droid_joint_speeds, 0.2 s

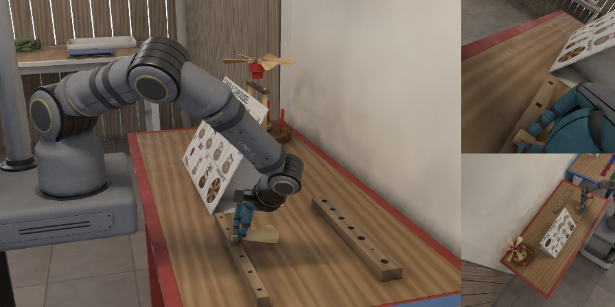R joints 51 62 36 93 -4 62 -104, 388 -53 42, -30 1 -95, 0 100 1, 3, tips 13 29 104, 13 52 105, 5 37 62. Torso joints 594. Base. Camera 137 -1043 594, 22 92 -34, 97 -24 -2

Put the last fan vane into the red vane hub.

[0.00, 0.01, 0.00, 0.00, 0.00, 0.00, 0.00, 0.94, 0.000, -0.023, 0.007, -0.001, 0.021, 0.007, 0.000, 0.000, 0.013, 0.000, 0.000, 0.000, 0.00]
